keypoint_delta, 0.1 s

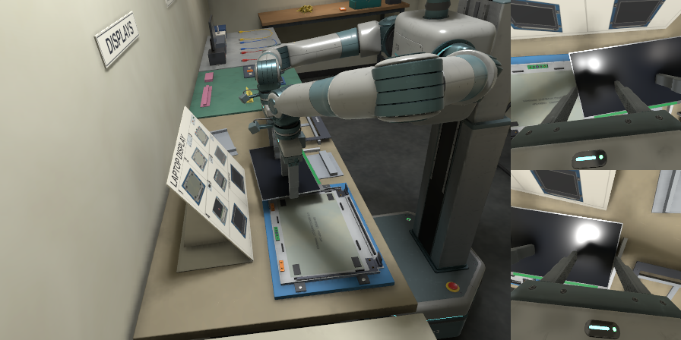R 4 589 1022, 1 100 -7, -14 7 99, 91. L 34 588 818, -1 100 8, -15 -8 99, 91. Base. Camera 660, -6 55 84, 99 11 0

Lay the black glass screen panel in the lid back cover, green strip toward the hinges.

R526501425495498499500502491 L518501428504501496498500504 B500500500
